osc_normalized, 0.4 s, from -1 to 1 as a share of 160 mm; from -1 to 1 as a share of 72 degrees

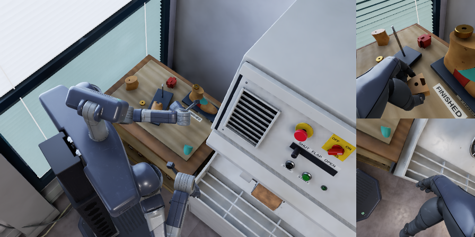R 222 -271 238, -42 0 -91, 91 0 -42, 96, tips 15 -12 123, 21 106 124, 4 106 125, -13 107 122, -28 104 102. L 548 145 86, 42 3 -91, 6 -100 0, 20, tips 15 -23 124, 15 -71 125, 6 -45 63, -10 -42 56, -22 -41 51. Base. Camera -112 -570 1666, 33 38 -86, 81 -59 6

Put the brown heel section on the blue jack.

[0.000, 0.000, 0.000, 0.000, 0.000, 0.000, -1.00, 0.000, 0.000, 0.000, 0.000, 0.000, 0.000, 0.000, 0.000, 0.000, 0.000, 0.000, 0.000, 0.000, 0.000, 0.000, -0.015, 0.113, 0.183, 0.002, -0.002, -0.229, 0.91, 0.000, 0.000, 0.000, 0.000, 0.000, 0.000, 0.000, 0.000, 0.000, 0.000, 0.000, 0.000, 0.000, 0.000, 0.000, 0.000, 0.000, 0.000]
